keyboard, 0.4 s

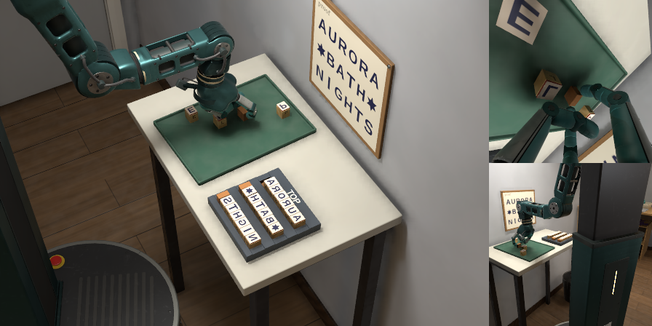R -45 1327 1347, 40 87 28, 71 -49 51, 40, tips 0 30 106, 24 14 153, -24 14 152. Base. Camera 1357, -2 74 67, 100 2 0

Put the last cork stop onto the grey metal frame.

> d1 f2 x2 index -4 -3 1 middle 5 -3 1
